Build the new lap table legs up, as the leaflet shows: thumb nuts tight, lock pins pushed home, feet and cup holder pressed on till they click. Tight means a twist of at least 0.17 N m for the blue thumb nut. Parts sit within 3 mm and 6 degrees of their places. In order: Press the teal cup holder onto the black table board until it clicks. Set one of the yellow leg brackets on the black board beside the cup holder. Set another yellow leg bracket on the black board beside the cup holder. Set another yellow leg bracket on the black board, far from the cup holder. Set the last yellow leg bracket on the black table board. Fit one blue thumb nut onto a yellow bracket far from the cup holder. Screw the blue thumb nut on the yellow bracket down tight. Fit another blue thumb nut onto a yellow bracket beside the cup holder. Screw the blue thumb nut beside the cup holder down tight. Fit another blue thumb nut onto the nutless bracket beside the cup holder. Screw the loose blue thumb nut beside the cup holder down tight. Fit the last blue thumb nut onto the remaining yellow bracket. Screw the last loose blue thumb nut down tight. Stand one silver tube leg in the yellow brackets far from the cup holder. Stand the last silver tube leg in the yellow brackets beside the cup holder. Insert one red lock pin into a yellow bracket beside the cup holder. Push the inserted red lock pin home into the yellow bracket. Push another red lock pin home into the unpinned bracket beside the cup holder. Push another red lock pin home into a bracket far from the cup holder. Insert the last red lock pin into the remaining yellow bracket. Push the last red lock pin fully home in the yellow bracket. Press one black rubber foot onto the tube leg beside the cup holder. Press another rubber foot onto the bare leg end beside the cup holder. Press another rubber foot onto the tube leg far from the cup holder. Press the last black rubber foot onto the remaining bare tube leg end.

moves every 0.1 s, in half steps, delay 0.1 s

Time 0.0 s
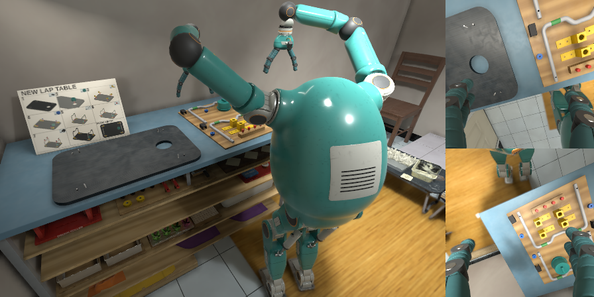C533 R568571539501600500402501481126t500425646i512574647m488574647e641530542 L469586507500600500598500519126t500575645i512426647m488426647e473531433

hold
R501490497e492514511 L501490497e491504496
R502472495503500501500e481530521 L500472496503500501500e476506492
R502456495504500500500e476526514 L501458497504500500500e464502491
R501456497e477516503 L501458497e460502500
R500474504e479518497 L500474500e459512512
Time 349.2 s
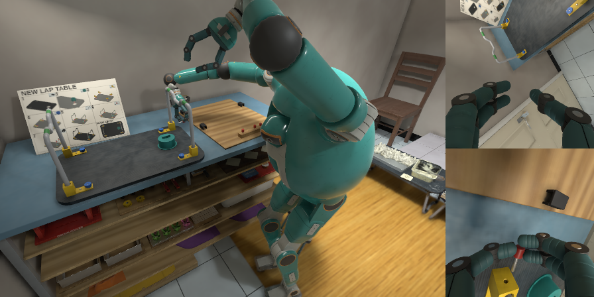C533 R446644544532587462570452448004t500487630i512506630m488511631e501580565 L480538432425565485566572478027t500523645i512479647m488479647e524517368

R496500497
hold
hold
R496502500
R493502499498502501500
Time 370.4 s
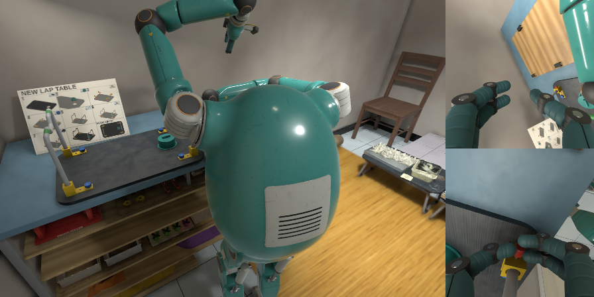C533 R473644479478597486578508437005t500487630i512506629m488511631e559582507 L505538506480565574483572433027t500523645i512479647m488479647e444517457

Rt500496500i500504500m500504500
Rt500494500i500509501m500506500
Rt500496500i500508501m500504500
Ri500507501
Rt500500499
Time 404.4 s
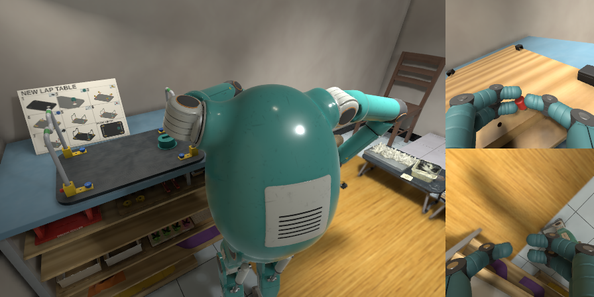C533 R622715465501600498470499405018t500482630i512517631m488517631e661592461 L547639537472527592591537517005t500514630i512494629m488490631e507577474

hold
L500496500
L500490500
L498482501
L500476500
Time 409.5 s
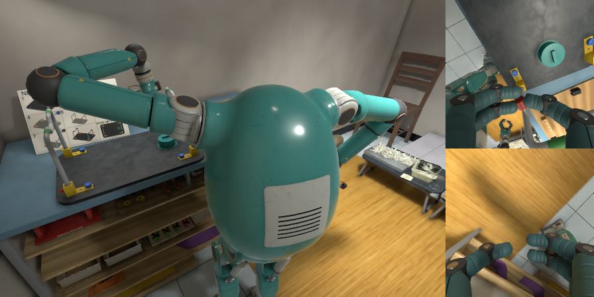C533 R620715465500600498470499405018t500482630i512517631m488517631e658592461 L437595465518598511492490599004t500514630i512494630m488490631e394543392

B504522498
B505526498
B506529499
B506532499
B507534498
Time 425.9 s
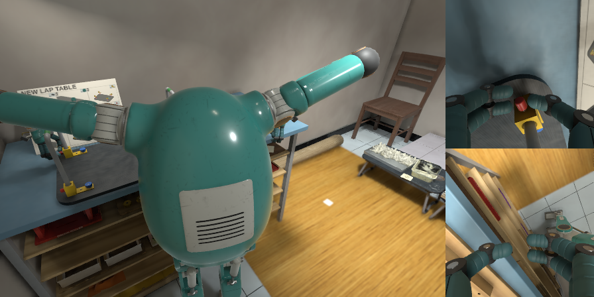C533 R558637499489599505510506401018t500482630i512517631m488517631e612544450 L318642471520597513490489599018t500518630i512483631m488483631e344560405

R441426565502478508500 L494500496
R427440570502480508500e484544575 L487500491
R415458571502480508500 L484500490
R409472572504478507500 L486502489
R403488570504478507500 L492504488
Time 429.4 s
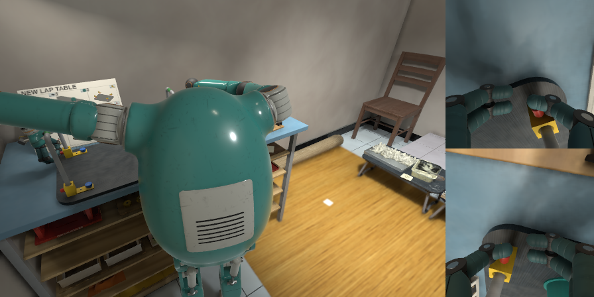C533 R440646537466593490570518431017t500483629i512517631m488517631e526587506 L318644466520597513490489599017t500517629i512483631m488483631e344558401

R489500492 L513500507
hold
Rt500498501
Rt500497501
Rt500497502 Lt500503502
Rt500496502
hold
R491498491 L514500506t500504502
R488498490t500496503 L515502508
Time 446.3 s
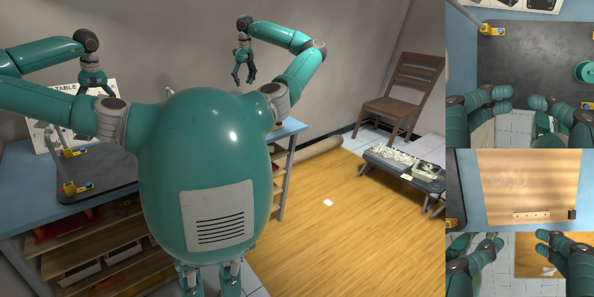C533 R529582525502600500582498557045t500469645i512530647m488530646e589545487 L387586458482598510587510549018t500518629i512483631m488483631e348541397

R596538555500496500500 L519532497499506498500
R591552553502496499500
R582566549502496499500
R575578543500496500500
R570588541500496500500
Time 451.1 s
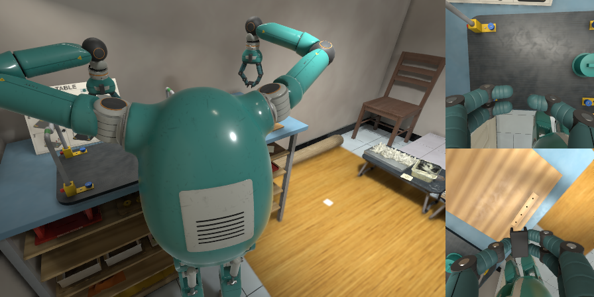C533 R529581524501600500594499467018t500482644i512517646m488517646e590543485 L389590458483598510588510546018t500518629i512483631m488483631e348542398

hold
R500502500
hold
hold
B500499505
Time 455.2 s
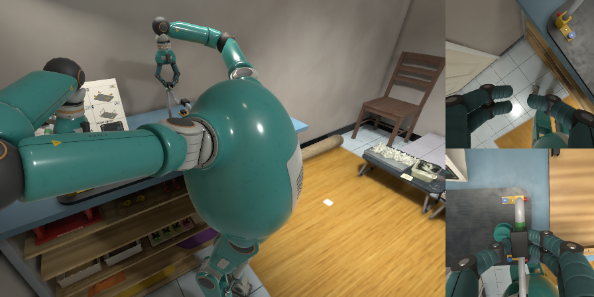C533 R437584525503600501586497551018t500482644i512517646m488517646e503545551 L406590375482598493517510598018t500518629i512483631m488483631e428542306

R497526504
R500522500
R502522499
R500520500
R500526500
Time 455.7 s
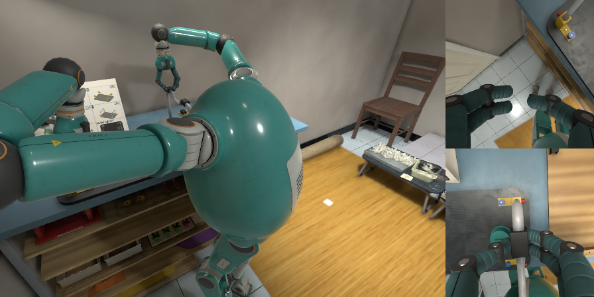C533 R436589526504600502586495551018t500482644i512517646m488517646e503546551 L406590375482598493517510598018t500518629i512483631m488483631e428542306

R500526500t500530484m500477489
R503524501499500498500
hold
hold
R500512500
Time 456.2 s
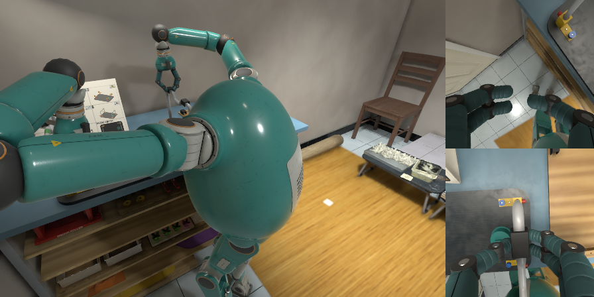C533 R436589526504600502586496550018t500482644i512518646m488518645e503547551 L406590374482598493517510598018t500518629i512483631m488483631e428542306

R500500500
R502490499
R502482499
R502482499
hold
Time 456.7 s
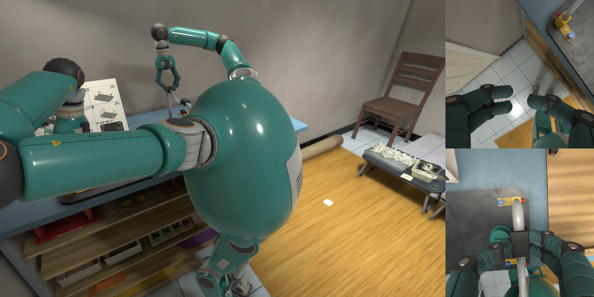C533 R437588526505600502586495551019t500482644i512518646m488518646e503547551 L405590375482598493517510598018t500518629i512483631m488483631e428542306

hold
hold
hold
hold
R500500500t500516494i500487496m500487496
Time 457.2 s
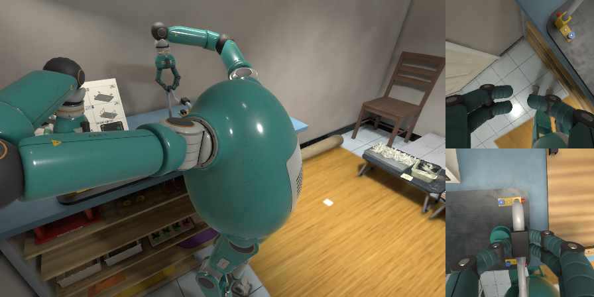C533 R437587526505600502586495551019t500482644i512518646m488518646e503546551 L405589375482598493517510598018t500518629i512483631m488483631e428542306

R500506500t500501500i500499500m500499500
Rt500499500i500501500m500501500
Rt500498500i500503500m500503500
R500500500t500497499i500504499m500504499
R500496500t500492500i500509500m500508500
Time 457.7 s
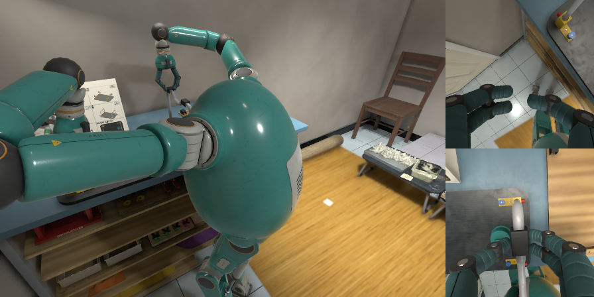C533 R437588526504600502586495551025t500479645i512521647m488521646e503546551 L405590375482598493517510598018t500518629i512483631m488483631e428542306

R500476500t500489500i500510500m500509500
R507458505t500492501i500508500
R527462527
R551476553t500498501m500502500
R570488573500498500500
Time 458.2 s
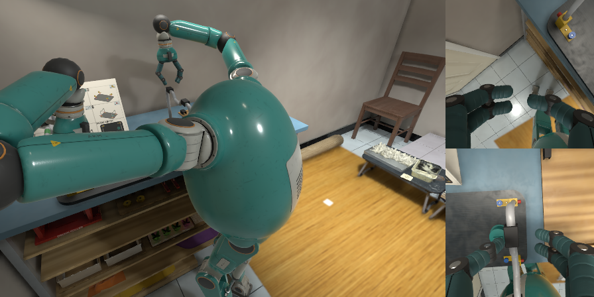C533 R442580531505600502586495551044t500469645i512530647m488530646e509544551 L405590375482598493517510598018t500518629i512483631m488483631e428542306

R580496581m500501500
R581500583500498500500
R582498584500496500500
R582498584
R582500584503498501500
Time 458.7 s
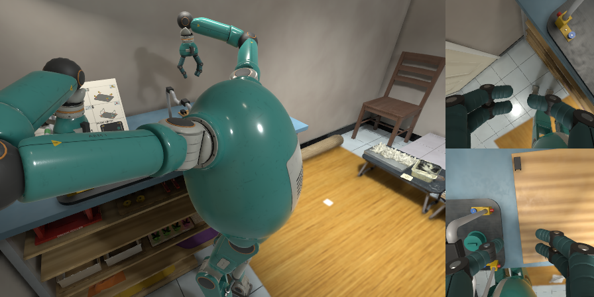C533 R465579554504600501585496553045t500468646i512531647m488530646e534544551 L405590375482598493517510598018t500518629i512483631m488483631e428542306

R580500585503496501500
R582500584500496500500
R582502584500496500500
R579506583
R579516583503496501500e539502485
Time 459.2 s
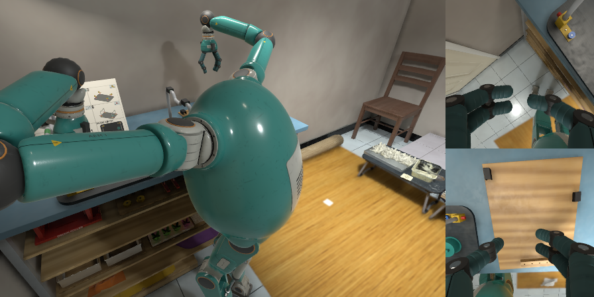C533 R487580577503600501583497555045t500468646i512531647m488530646e551543545 L405590375482598493517510598018t500518629i512483631m488483631e428542306

R578526582
R574540577501496502500
R572556574500496500500
R565570568
R557580561502496499500
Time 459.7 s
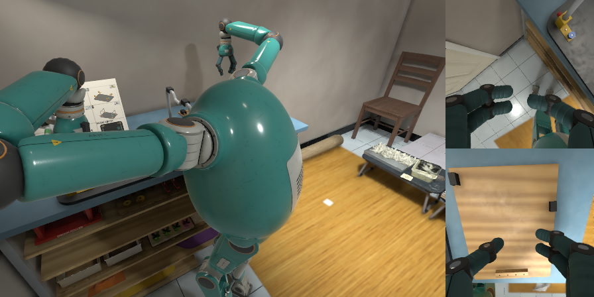C533 R507593598502600500581498558045t500468646i512531647m488530646e557543542 L405590375482598493517510598018t500518629i512483631m488483631e428542306

R552588555
R547592550501498502500
R545596549501498502500
R544596548503496501500
R542596544
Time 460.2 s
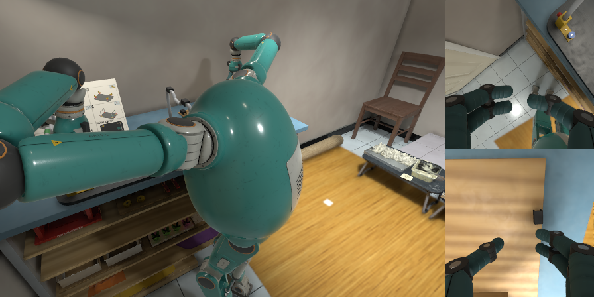C533 R521619612501600500579499561045t500468646i512531647m488530646e553546545 L405590375482598493517510598018t500518629i512483631m488483631e428542306

R538592541501498502500
R529574532
R520554522502500499500
R509528509
R504508503
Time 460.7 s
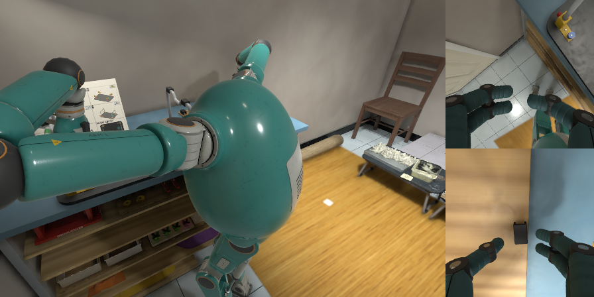C533 R528637619501600501579499561045t500468646i512531647m488530646e545552550 L405590375482598493517510598018t500518629i512483631m488483631e428542306

R500500500
hold
R500502500t500505500i500496500m500496500
R501512497498498501500i500495500m500495500
R502526495t500505500
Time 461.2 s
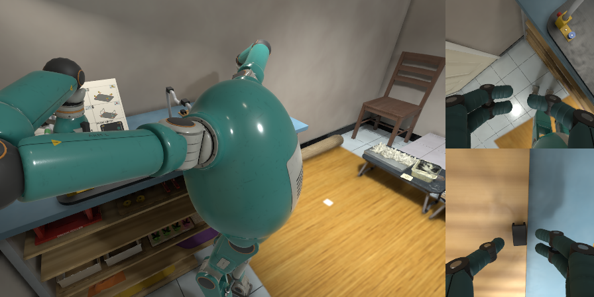C533 R528638619501600500579499562040t500471646i512528647m488528646e545552551 L405590375482598493517510598018t500518629i512483631m488483631e428542306

R501532497t500505500i500495500m500495500
R502534499t500505500i500495500m500495500
R500528500t500505500i500495500
R500520500t500505500i500495500m500495500
R500510500t500505500i500495500m500495500
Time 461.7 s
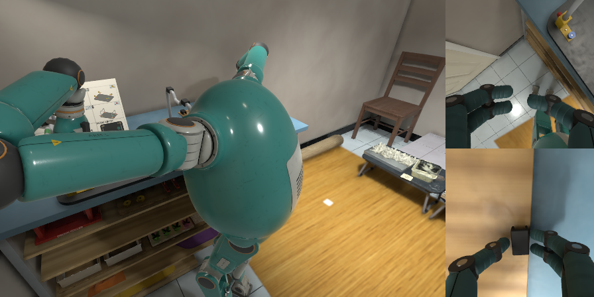C533 R529646619501600500578499562026t500478646i512521647m488522646e543555552 L405590375482598493517510598018t500518629i512483631m488483631e428542306

Rt500505500i500495500
Rt500501500i500499500m500500501
Rt500512495i500491497m500492497
Rt500524489i500482493m500482493
Rt500531483i500475489m500475489
R500496500
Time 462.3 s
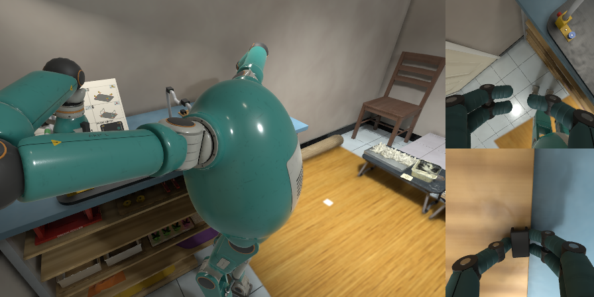C533 R529646619501600500578499562019t500483645i512519646m488519646e542555552 L405590375482598493517510598018t500518629i512483631m488483631e428542306

R498478496t500529484i500475489m500475489
R494458492
R482438478
R467424461498502501500
R457414450498504501500
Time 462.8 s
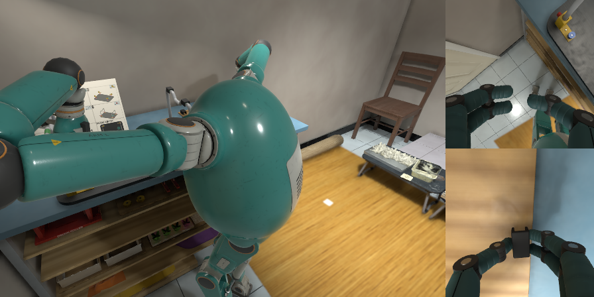C533 R526635615501600500578499562018t500484644i512518646m488519646e550548548 L405590375482598493517510598018t500518629i512483631m488483631e428542306

R454410443498506501500e549476469
R453410441500506500500e543486474
R451412442498506501500
R450412440497506499500
R449414438497506499500
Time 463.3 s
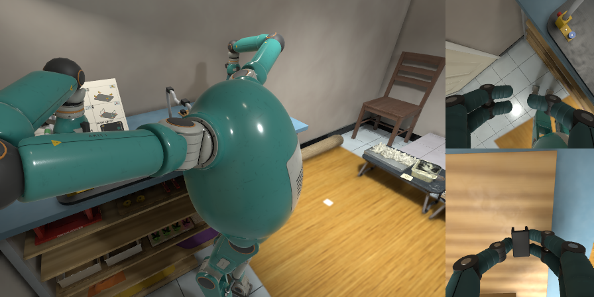C533 R512611600500600500582500558018t500484644i512518646m488519646e560543541 L406590375482598493517510598018t500518629i512483631m488483631e428542306

R447414437498508501500
R447418437498508501500
R442426433497508499500
R437434426497506499500
R432448422498506501500
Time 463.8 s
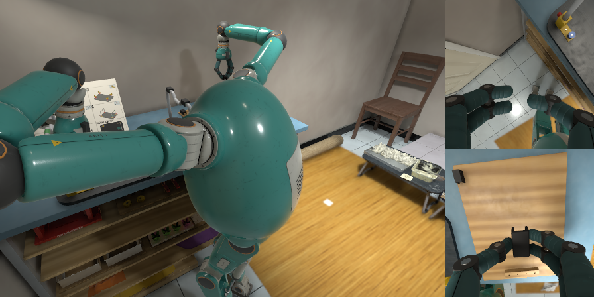C533 R497588582501600500586499552018t500484644i512518646m488519646e558542541 L406590375482598493517510598018t500518629i512483631m488483631e428542306

R428458418498508501500
R426470414497508499500
R425482412497508499500
R424492410498508501500
R424498410498508501500
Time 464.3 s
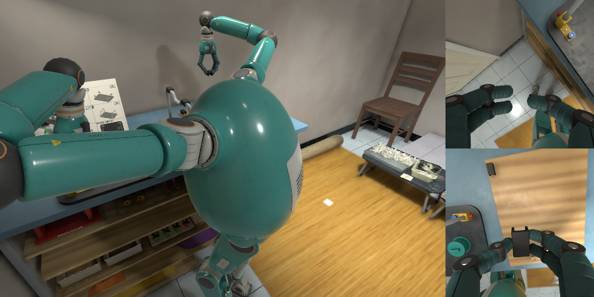C533 R479579561501600500589499546018t500484644i512518646m488519646e549543546 L405590375482598493517510598018t500518629i512483631m488483631e428542306

R422500411498510501500
R422500411498510501500e417500517
R422500409498508501500
R423500409498508501500
R424502410498508501500
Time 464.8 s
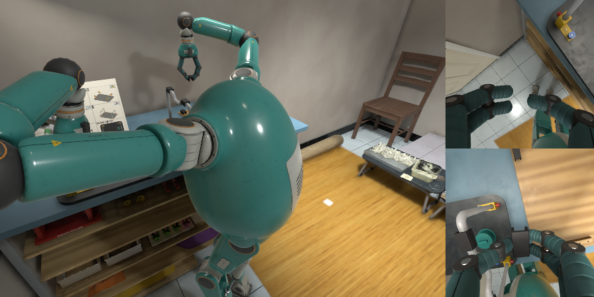C533 R455579534501600500592499538017t500484644i512518646m488518646e522543552 L405590375482598493517510598018t500518629i512483631m488483631e428542306

R423500413498508501500
R422500411498508501500
R424500410498506501500e397490473
R424500410500506500500e399486463
R424498410500506500500
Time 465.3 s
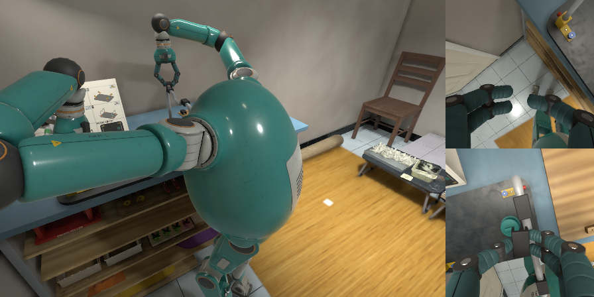C533 R434579509501600500595500532017t500484644i512518646m488518646e493542546 L405590375482598493517510598018t500518629i512483631m488483631e428542306

R422502411498506501500t500528485i500474488m500475488
R422500411498506501500
R425500412498506501500
R430500417
R445500434501504502500
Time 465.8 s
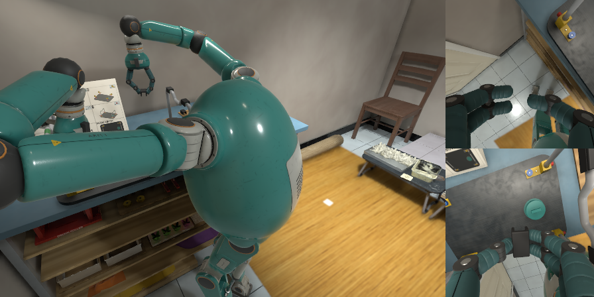C533 R413579485501600499597499526017t500484644i512518646m488518646e467540530 L405590375482598493517510598018t500518629i512483631m488483631e428542306

R461500452
R479500475
R493500495498500501500
hold
hold
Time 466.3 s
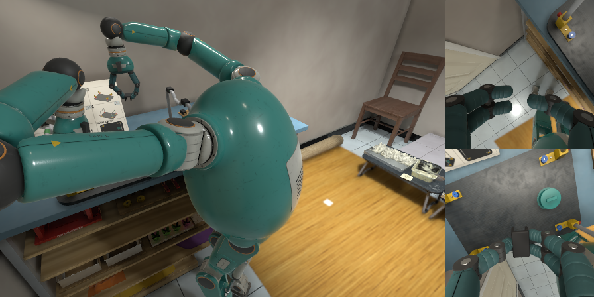C533 R406579476501600500597499525017t500484644i512518646m488518646e462540523 L405590375482598493517510598018t500518629i512483631m488483631e428542306

R502500499
B504504505
B510511513
B516518522
Rt500527486 B521524530
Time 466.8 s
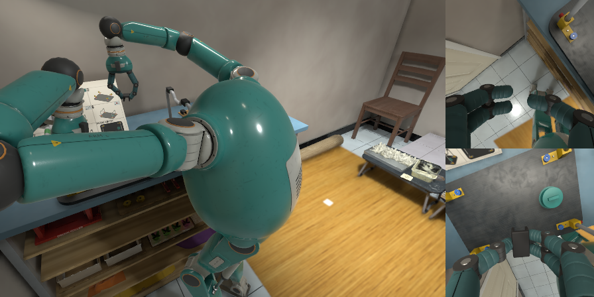C533 R403579474500600499596500526017t500484644i512518646m488518646e458540522 L405589372481598493515510598018t500518629i512483631m488483631e427542303

B526529537
B528533541
B529534542
B529533541
B527530538
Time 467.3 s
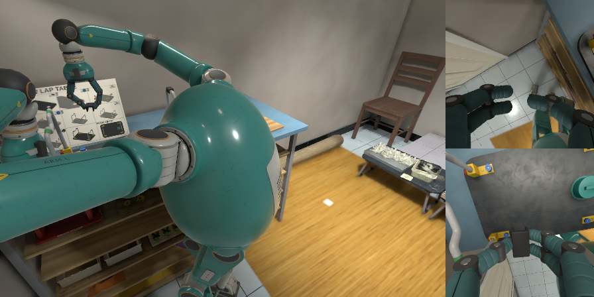C533 R374579446501600500591500541018t500484644i512518646m488518646e417540499 L391590345483598490500510600018t500518629i512483631m488483631e425542279

B523526533
B518521527
B512514518
B506507509
hold
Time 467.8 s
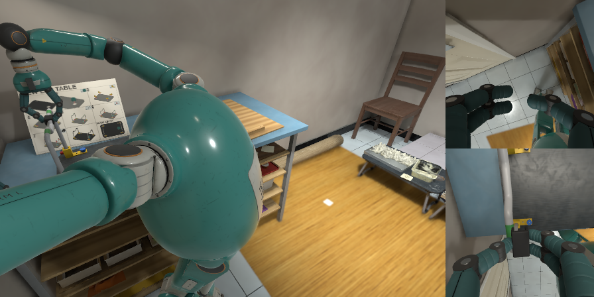C533 R358579425501600500587499550018t500484644i512518646m488518646e399540486 L385590327484598489490510599018t500518629i512483631m488483631e425542267

hold
hold
hold
hold
hold
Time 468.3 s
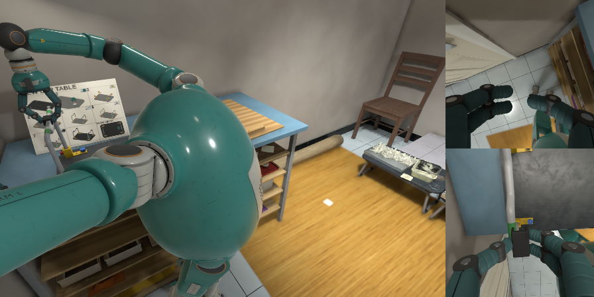C533 R358579425501600500587500550018t500484644i512518646m488518646e399540485 L385590327484598488489510599018t500518629i512483631m488483631e426542267

hold
R500508496
R499514489503498501500
hold
R501502497
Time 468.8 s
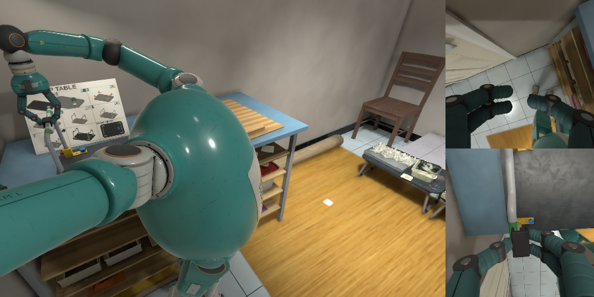C533 R358581423500600501586499551018t500484644i512518646m488518646e398541484 L385590327484598488489510599018t500518629i512483631m488483631e425542267

hold
hold
R487516500504500494500e495496485
R475530499506500490500e490494471
R480530496505500493500
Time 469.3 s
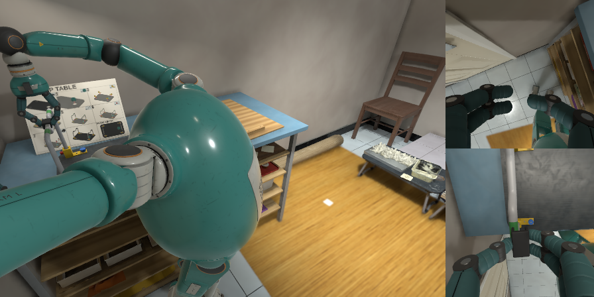C533 R356584424503600503586496551018t500484644i512518646m488518646e397540481 L385590327484598488489510599018t500518629i512483631m488483631e425542267

R492524497
R500526500
R501524502
R500522500
R498528501
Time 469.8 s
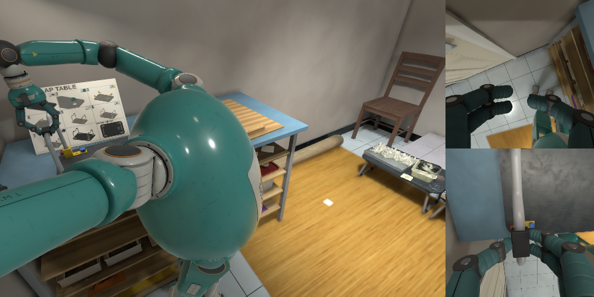C533 R354589423505600504586494551018t500483644i512518646m488518646e396542481 L385590327484598488489510599018t500518629i512483631m488483631e425542267

R498528501t500530484i500476490m500476490
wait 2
R501526502
hold
R500524500
R500516500
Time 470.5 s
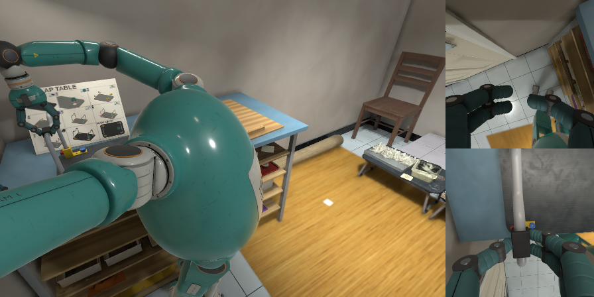C533 R354589423504600504586494551018t500484644i512519646m488519645e396542481 L385590327484598488489510599018t500518629i512483631m488483631e425542267

R500504500
R500494500
R500486500
hold
R502490499
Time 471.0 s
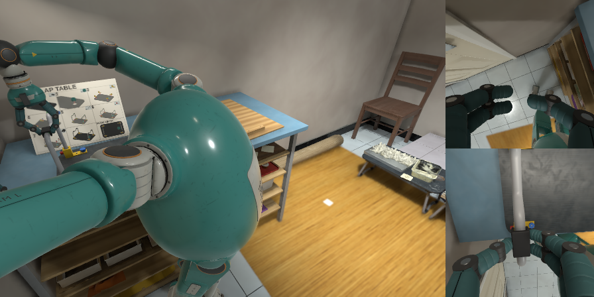C533 R354588423505600504586493551019t500484644i512519646m488519646e396542481 L385590327484598488489510599018t500518629i512483631m488483631e425542267

hold
hold
R500500500t500524488i500479492m500479492
R500506500t500510496i500492497m500492497
Rt500499500i500501500m500501500
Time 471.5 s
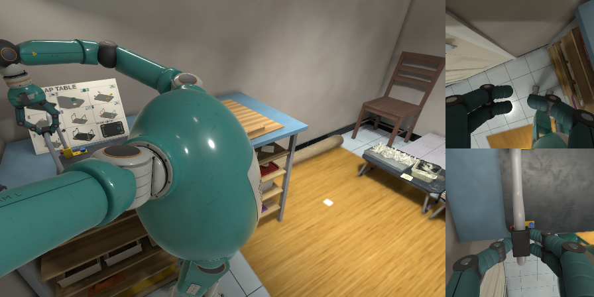C533 R354588423505600504586494551019t500483645i512519647m488519646e396542481 L385589327484598489489510599018t500518629i512483631m488483631e426542267

Rt500498500i500502500m500502500
R500502500t500497500i500503500m500503500
R500496500t500497500i500504500m500504500
R500476500t500488500i500510500m500510500
R503456505500502500500i500508500m500508500
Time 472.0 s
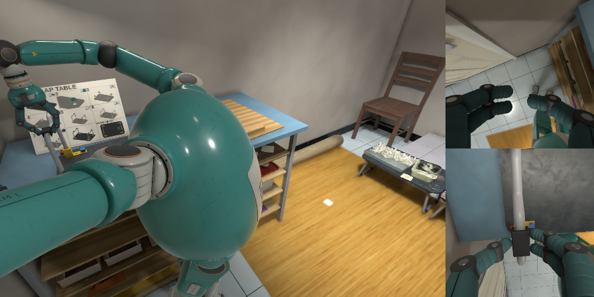C533 R354588423505600504586494551027t500479645i512523647m488523647e396541480 L385590327484598488489510599018t500518629i512483631m488483631e425542267

R515460530500510500500
R531476563500518500500
R542490589500526500500
R548496601500534500500
R551498607500540500500e567496594
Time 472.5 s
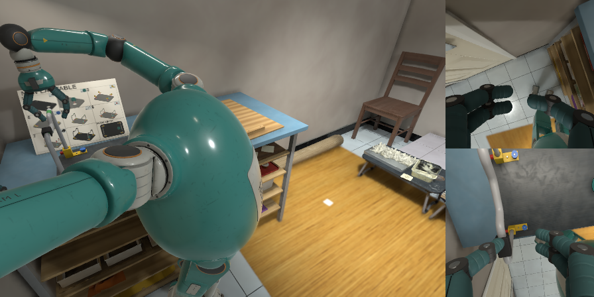C533 R361580438505600503593494536045t500469645i512530647m488530647e406538497 L385590327484598489489510599018t500518629i512483631m488483631e425542267

R552500606499544498500e575496588
R552500606499546498500e581500583
R550500605500548500500e583504573
R551502607502550499500e588504566
R552498606502552499500
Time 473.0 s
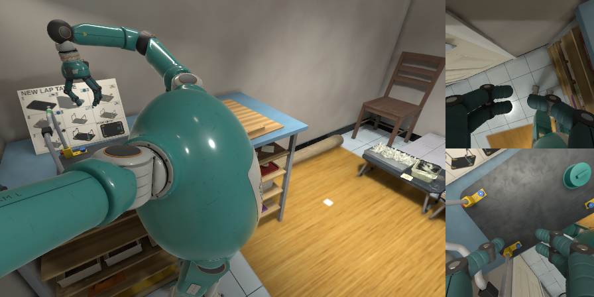C533 R376580467505600500600495493045t500469645i512530647m488530647e430538519 L385590327484598489489510599018t500518629i512483631m488483631e426542267

R552502606501554497500
R551500607500556500500
R551500607500558500500
R551500607502558499500
R551500607502560499500
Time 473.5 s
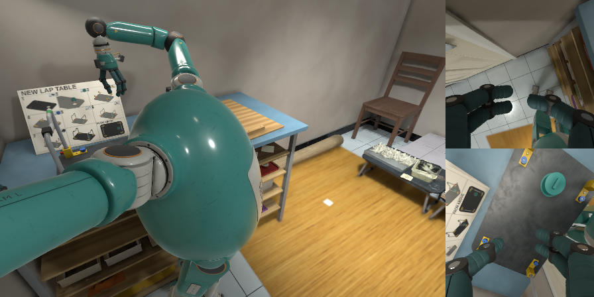C533 R390580496504600498582495444045t500469645i512530647m488530647e456541530 L385590327484598489489510599018t500518629i512483631m488483631e426542267

R552500606500560500500
R552500606500560500500
R551504607502560499500
R550512605502560499500
R549520603502560499500
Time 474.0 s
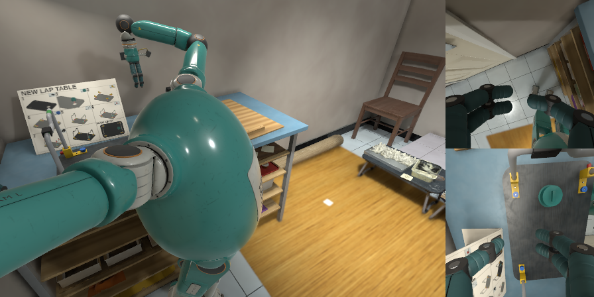C533 R405580526502600496538495408045t500469645i512530647m488531647e477544531 L385590327484598489489510599018t500518629i512483631m488483631e425542267

R550530600502558499500
R546542598503556501500e545510496
R544554594503558501500e534510497
R541562587502556499500e529506495
R540574581502554499500e521506496
